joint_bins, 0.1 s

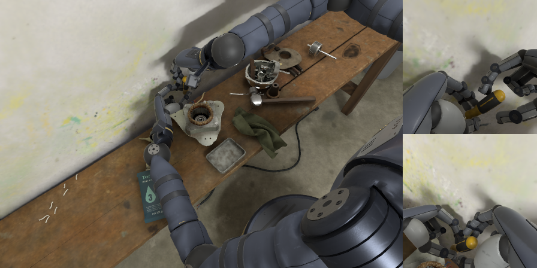R joints 88 6 -97 88 43 -74 82, 590 90 191, 14 -1 -99, 98 17 14, 33, tips 14 23 124, 24 70 125, 6 71 125, -10 40 66, -22 39 60. L joints 20 28 -26 81 129 -32 -14, 601 97 147, 7 -100 -6, -99 -6 -14, 14, tips 15 -30 124, 24 -59 125, 6 -60 125, -10 -42 56, -22 -41 51. Torso joints 625. Base. Camera 137 405 783, 41 -33 -85, -66 -75 -3

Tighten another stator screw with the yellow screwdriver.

135 135 123 126 149 157 85 87 128 128 128 128 128 128 128 128 128 128 128 128 128 128 128 129 130 127 130 127 130 131 0 128 128 128 128 128 128 128 128 128 128 128 128 128 128 128 125 128 128 128
